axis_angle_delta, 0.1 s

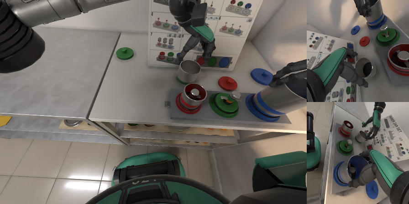R 296 -453 128, 0 0 -100, 65 76 0, 91, tips 16 -5 124, 21 103 125, 4 98 125, -12 97 121, -27 95 107. L 482 -210 105, 0 0 -100, -3 100 0, 96, tips 15 11 123, 21 -103 125, 4 -105 125, -12 -106 122, -28 -104 103. Base. Camera 181 -12 353, 49 -10 -87, -14 -99 3

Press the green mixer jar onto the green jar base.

right position: 0.0 0.1 -0.5; gripper: 7.6; thumb: 0.1 4.3 -0.1; index: -0.2 -2.7 0.4; middle: 0.1 -2.0 -0.1; ring: 0.0 0.0 0.0; little: 0.0 0.2 -0.1
left position: 0.0 0.0 0.0; thumb: 0.0 0.0 0.0; index: 0.0 -0.2 0.0; middle: 0.0 0.0 0.0; ring: 0.0 0.0 0.0; little: 0.0 0.0 0.0
base: 0.0 0.0 0.0
